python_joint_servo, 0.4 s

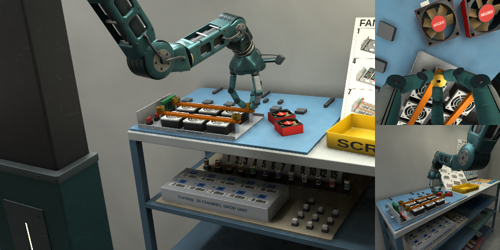R joints 17 20 82 10 -63 165, 548 -121 951, 0 0 -100, -100 5 0, 19, tips 0 -16 152, 17 10 151, -15 9 152. Torso joints 834. Base. Camera -742 -813 1444, 76 54 -35, 54 -83 -11
arm.servo_j([0.289, 0.354, 1.431, 0.172, -1.104, 2.886])
arm.gripper.move(0.019)
arm.move_thumb(0.000, -0.016, 0.152)
arm.move_index(0.017, 0.010, 0.151)
arm.move_middle(-0.015, 0.009, 0.152)
torso.move(0.834)
base.move(0.000, 0.000, 0.000)

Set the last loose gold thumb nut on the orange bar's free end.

arm.servo_j([0.293, 0.356, 1.426, 0.185, -1.113, 2.864])
arm.gripper.move(0.005)
arm.move_thumb(0.000, -0.013, 0.151)
arm.move_index(0.013, 0.007, 0.150)
arm.move_middle(-0.011, 0.006, 0.150)
